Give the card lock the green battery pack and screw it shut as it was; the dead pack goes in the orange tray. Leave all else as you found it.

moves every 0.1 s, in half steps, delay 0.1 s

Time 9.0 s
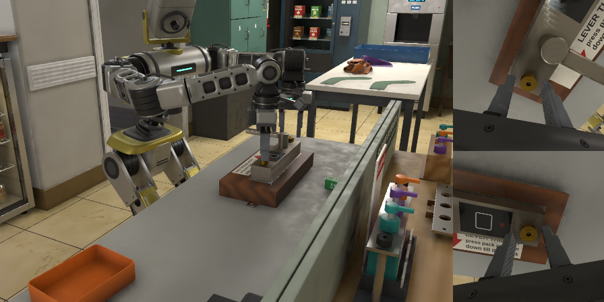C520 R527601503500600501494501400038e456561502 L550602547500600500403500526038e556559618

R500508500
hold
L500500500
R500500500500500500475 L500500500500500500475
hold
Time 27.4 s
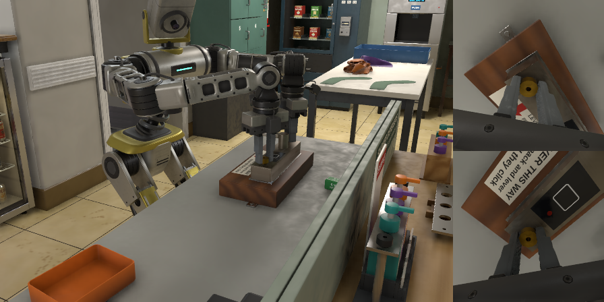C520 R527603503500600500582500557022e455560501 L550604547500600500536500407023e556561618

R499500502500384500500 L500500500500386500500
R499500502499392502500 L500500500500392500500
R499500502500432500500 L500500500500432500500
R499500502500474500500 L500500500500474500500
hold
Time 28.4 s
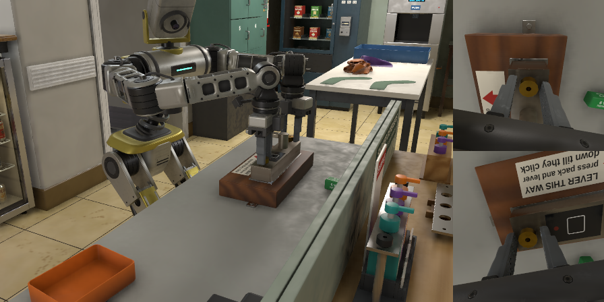C520 R527603503500600500553500585033e455560501 L550604547500600500569500428033e556561618

R501500498500614500500 L500500500500614500500
R501500498501614498500 L500500500500614500500
R500500500501614498500 L500500500500614500500
R498502499502614501500 L500500500500614500500
R500502500502614501500 L500500500500614500500
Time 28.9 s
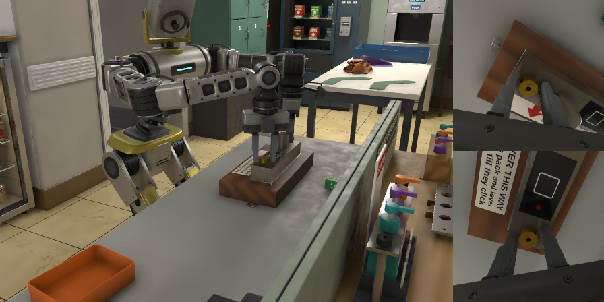C520 R527603503500600500600500496033e455560501 L550604547500600500472500404033e556560618

R500500500500614500500 L500500500500614500500
R500500500500614500500 L500500500500614500500
R500500500500614500500 L500500500500614500500
R500500500500614500500 L500500500500614500500
R500498500500614500500 L500500500500614500500
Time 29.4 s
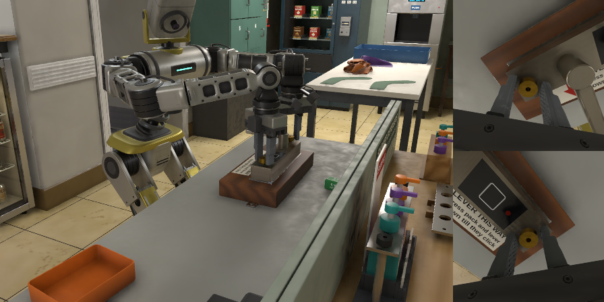C520 R527603503500600500547500412033e456561501 L550604547500600500403500476033e556559618

R500500500501614498500 L500500500500614500500
R500500500500614500500 L500500500500614500500
R500500500500614500500 L500500500500614500500
R502500501500614500500 L500500500500614500500
R500500500500614500500 L500500500500614500500
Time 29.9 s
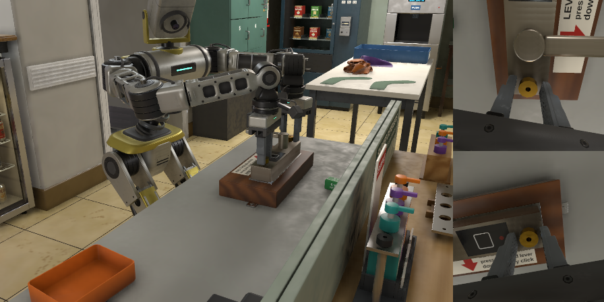C520 R527603503500600500447501415033e456562501 L550604547500600500431500572033e556559618

R500500500500614500500 L500500500500614500500
R499500502500614500500 L500500500500614500500
R499500502500614500500 L500500500500614500500
R500500500500614500500 L500500500500614500500
R500500500500598500480 L500500500500598500480
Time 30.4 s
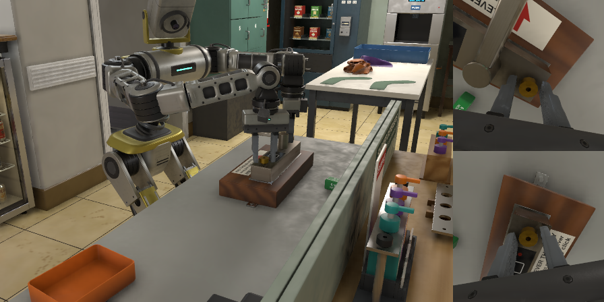C520 R527603503500600500400500503033e456563502 L550604547500600500528500596033e556558618

R500500500500522500500 L500500500500522500500
R500500500500438500500 L500500500500438500500
R500500500500394500500 L500500500500394500500
R500500500500386500500 L500500500500386500500
R500500500500386500500 L500500500500386500500
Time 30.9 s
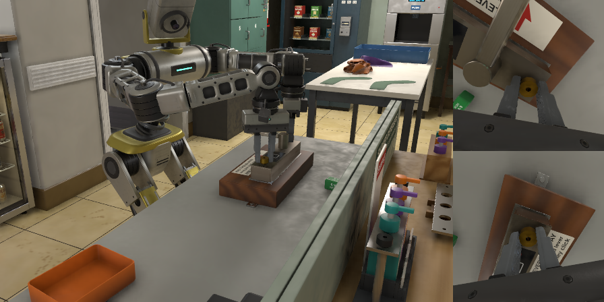C520 R526603503500600500402500480022e456563502 L550604547500600500505500600024e557558618

R500500500500386500500 L500500500500386500500
R500500500500386500500 L500500500500386500500
R502500501500386500500 L500500500500386500500
R502500501500386500500 L500500500500386500500
R502500501498386499500 L500500500500386500500
